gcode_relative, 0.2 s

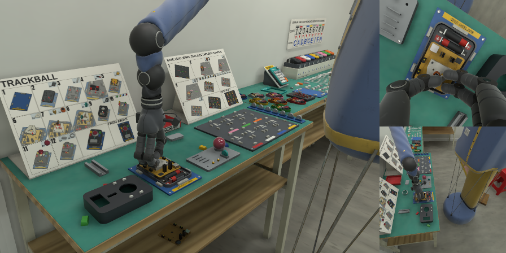R 617 41 27, -1 1 -100, -12 99 2, 0, tips 0 -13 160, 15 10 160, -15 8 159. Camera 165 733 483, 40 -83 -38, -90 -44 3

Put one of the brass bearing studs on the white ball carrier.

G91 G1 X-0.1 Y0.3 Z-0.4
